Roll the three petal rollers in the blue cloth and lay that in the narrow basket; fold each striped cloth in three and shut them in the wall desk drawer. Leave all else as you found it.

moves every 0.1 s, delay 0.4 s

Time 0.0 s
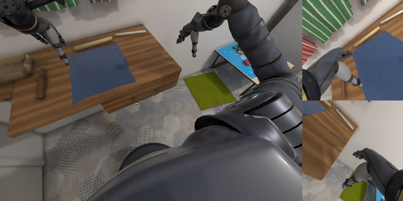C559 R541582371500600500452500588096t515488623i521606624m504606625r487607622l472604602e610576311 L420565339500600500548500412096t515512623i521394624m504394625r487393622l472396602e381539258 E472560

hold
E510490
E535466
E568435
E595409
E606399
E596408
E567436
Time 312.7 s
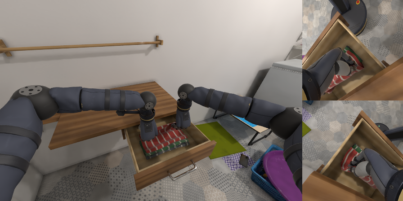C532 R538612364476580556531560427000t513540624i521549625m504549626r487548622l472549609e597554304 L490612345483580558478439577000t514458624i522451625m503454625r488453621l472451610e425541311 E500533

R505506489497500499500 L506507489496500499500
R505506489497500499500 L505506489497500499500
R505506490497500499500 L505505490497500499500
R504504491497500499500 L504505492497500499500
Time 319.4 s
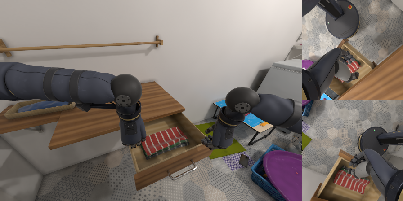C532 R563595327480572566521569431005t515536625i521555626m504558625r488560621l472559609e629551271 L477579323487566574488425565040t515481624i521425625m504426625r487426621l472423609e407522297 E500533

R503528495502500501500 L480489495503503501500
R501529498502500501500 L480489495503503500500
R500527501503500501500 L481489494503503500500
R499523503504500501500 L483490495503502501500
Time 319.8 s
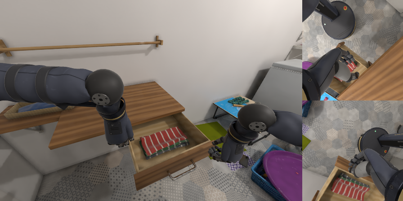C532 R567604320479570568520571433003t515538624i521556626m504556625r488556621l472558609e634554262 L468574320490562577492422562040t515481624i521425625m504426625r487426621l472423609e398520290 E500533

R498517504504500501500 L488493497502501501500
R498512504503500501500 L492495498502501501500
R499506503 L495497499
R500502501 L498499499
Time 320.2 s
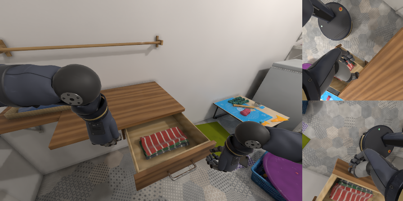C532 R567614320478567571520574436003t515538624i521556626m504556625r488556621l472558609e635557260 L461570318493559580494419559040t515481624i521425625m504426625r487426621l472423609e391521284 E500533

hold
hold
R499500502501500500500
R498500505
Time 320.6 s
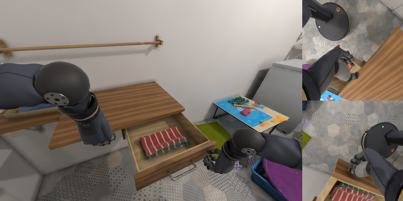C532 R567619322477565573519576438003t515538624i521556626m504556625r488556621l472558609e635559260 L458568318493557582496418557040t515481624i521425625m504426625r487426621l472423609e387522281 E500533

R497500506502500500500
R497500508502500501500
R496501510502500501500
R495501513502500501500t499495502
R494501514503500501500t499494502
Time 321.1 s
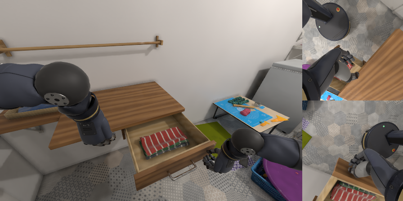C532 R566619323477564574519577439001t515540624i521556626m504556625r488556621l472558609e634559261 L458568318493557582496418557040t515481624i521425625m504426625r487426621l472423609e387522281 E500533

R493501516504500501500t499493502
R492501518504500501500
R491501520505500501500t499492502
R491502522505500502500t498491502
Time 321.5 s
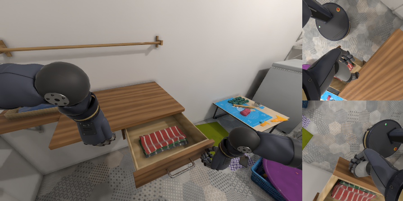C532 R565619327477561576518579441000t516542624i521556626m504556625r488556621l472558609e633560264 L458568318493557582496418557040t515481624i521425625m504426625r487426621l472423609e387522281 E500533

R490502524505499502500
R490501525506499502500t498491502e493500514
R489501525506500502500
R489500525506500502500t498491502
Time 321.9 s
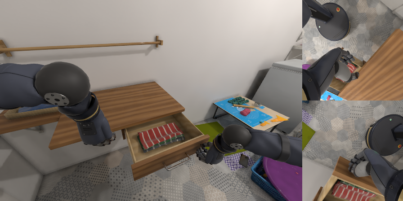C532 R562619334476556579516583446000t516541624i521556626m504556625r488556621l472558609e631561269 L458568318493557582496418557040t515481624i521425625m504426625r487426621l472423609e387522281 E500533

R489500525506500502500
R489501525506500501500t498490501
R489501525506500501500
R489500525506499502500
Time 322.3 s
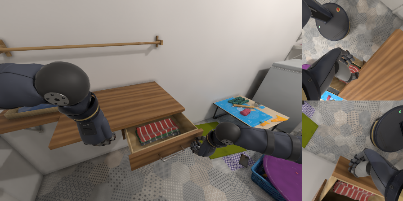C532 R557620344474549583514587453001t515539624i521556626m504556625r488556621l472558609e627561275 L458568318493557582496418557040t515481624i521425625m504426625r487426621l472423609e387522281 E500533

R489500524506499502500
R489501524506500502500t498492502
R489501524506500502500
R490500523506500502500t498493502
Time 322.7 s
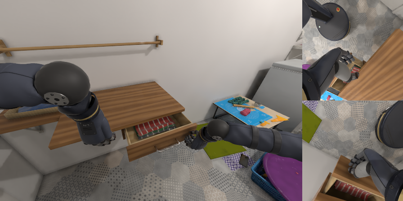C532 R553620354474542587512591460003t515538624i521556626m504556625r488556621l472558609e623563281 L458568318493557582496418557040t515481624i521425625m504426625r487426621l472423609e387522281 E500533

R490500522505500501500t498494502
R491500520505500501500
R491500518504500501500
R492500517503500501500
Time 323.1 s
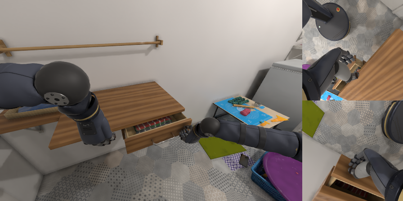C532 R549620363473535590510594467005t515536624i521556626m504556625r488556621l472558609e620565285 L458568318493557582496418557040t515481624i521425625m504426625r487426621l472423609e387522281 E500533

R493500516502499501500t498495501
R493500514t498496501
R494500512
R495499510t498497501
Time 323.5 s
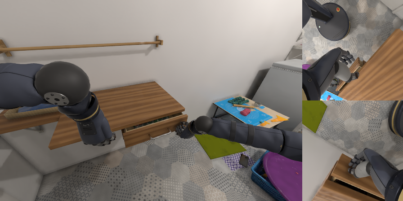C532 R545621372472528592508596474005t515536625i521556626m504556625r488556621l472558609e615568290 L458568318493557582496418557040t515481624i521425625m504426625r487426621l472423609e387522281 E500533

R495499509
R496500508
R496500507t498497500
R497500506t498498500
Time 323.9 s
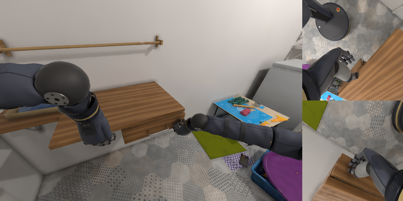C532 R543621377472526592507597475005t515536625i521556626m504556625r488556621l472558609e613568292 L458568318493557582496418557040t515481624i521425625m504426625r487426621l472423609e387522281 E500533

R497500505
R497501505500500500500
hold
hold
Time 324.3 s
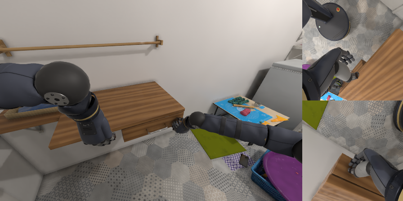C532 R542621380472526592508597475004t515536625i521556626m504556625r488556621l472558609e611568294 L458568318493557582496418557040t515481624i521425625m504426625r487426621l472423609e387522281 E500533

R499502502t498487501i500508500m500508500r500508500l500508500 L498503501t500508500i500492500m500491500r500491500l500491500
R501501498t498476500i500515500m500515500r500512500l500512501 L496505499499501500500t500517500i500483500m500483500r500485501l500485499
R504500492498500499500t498464499i500520500m500519500r500523500l499518501 L494507497t500518500i500482500m500482500r500483500l500485498
R506498487497500499500t499457496i500525500m500520500r500525500l500523500e508492494 L493507495499501499500r500488500
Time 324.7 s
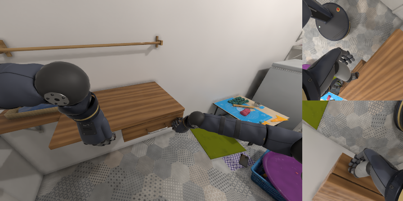C532 R542620380472525593507597476003t515538624i521556626m504556625r488556621l472558609e610569294 L458568318493557582496418557040t515481624i521425625m504426625r487426621l472423609e387522281 E500533

R508498485497500499500t500463494i500524499m500522500r500520501l499523497 L492507495l500496498
R509497485497500499500t501491499i500516499m500518499r500515500l501515496 L493508495499501500500
R509497485497500499500t501507503m500511500 L493509495
R509495486497500499500t501512503i500502500m500504500l501502500 L493509495498501500500
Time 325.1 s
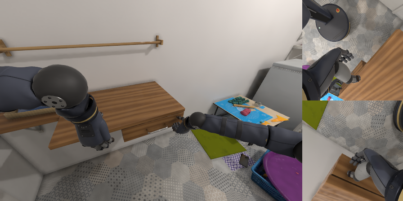C532 R543620377472527592508596474048t514511625i521574626m504573625r488575622l472575610e613567292 L457570316494558581496419558074t515498624i521408626m504408625r487409622l472407608e385524279 E500533

R509494486497500499500 L493508495
R508493487497500499500 L493508495
R508493487497500499500l500501500 L493508495499501500500
R508492488496500499500 L492508495
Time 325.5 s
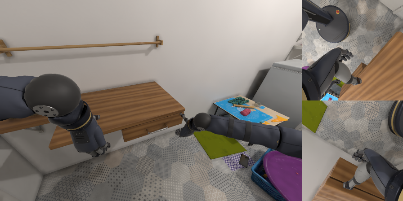C532 R547619371472531591509595470084t514495624i521594625m504594625r487594622l472594607e617565288 L453574314496559581497419559080t515501624i521406625m504406625r487405622l473407608e381527277 E500533

R508491489496500499500 L492509495499501500500
R508490489497500499500 L493509495
R509491488497500499500 L493508495499500500500
R509491489496500499500 L493508494498501500500
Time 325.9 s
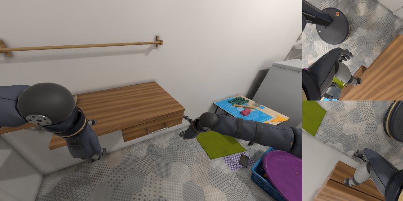C532 R551617365473536589511593466080t515499624i521594625m504594625r487595622l472595607e620563285 L450578312497561579497420561080t515501624i521406625m504406625r487405622l473408608e378531274 E500533

R508491489496500499500 L492508495
R508491489497500499500 L492508495499501500500
R509491489497500499500 L493508496498501500500
R509491489496500499500 L494507497
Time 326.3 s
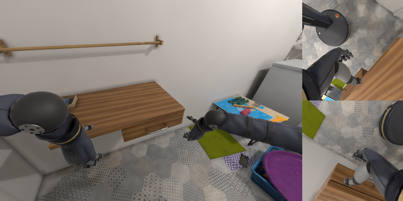C532 R554613360473541587512591461080t515499624i521594625m504594625r487595622l472595607e623560281 L447582310497562579498421562080t515501624i521406625m504406625r487405622l473408608e375534271 E500533

R508492489496500499500 L496504499
R506493491497500499500
R504496495
hold
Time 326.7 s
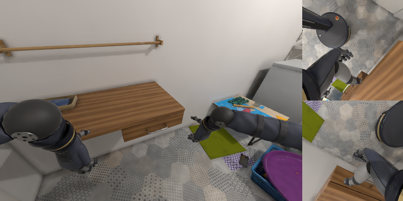C532 R558609355474546585513589456080t515499624i521594625m504594625r487595622l472595607e626558277 L444585308499564577499423564080t515501624i521406625m504406625r487405622l473408608e372537268 E500533

R500500500 L500500500
hold
hold
hold
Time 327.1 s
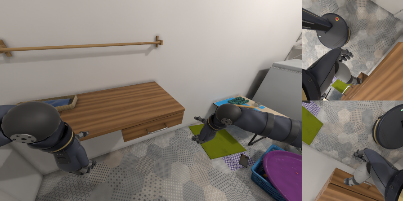C532 R560607352474549583514587453080t515499624i521594625m504594625r487595622l472595607e627557276 L443586308499564577499423564080t515501624i521406625m504406625r487405622l473408608e372538268 E500533

hold
hold
hold
hold
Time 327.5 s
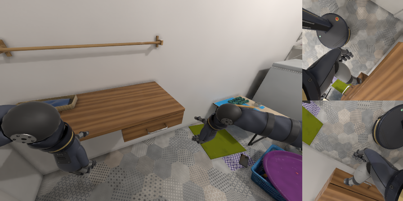C532 R560607352474549583514587453080t515499624i521594625m504594625r487595622l472595607e627557276 L443586308499564577499423564080t515501624i521406625m504406625r487405622l473408608e372538268 E500533

hold
hold
hold
hold
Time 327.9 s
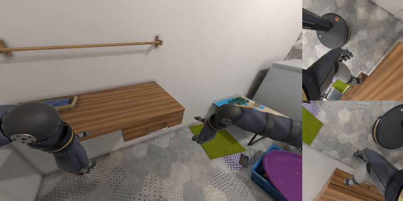C532 R560607352474549583514587453080t515499624i521594625m504594625r487595622l472595607e627557276 L443586308499564577499423564080t515501624i521406625m504406625r487405622l473408608e372538268 E500533

done
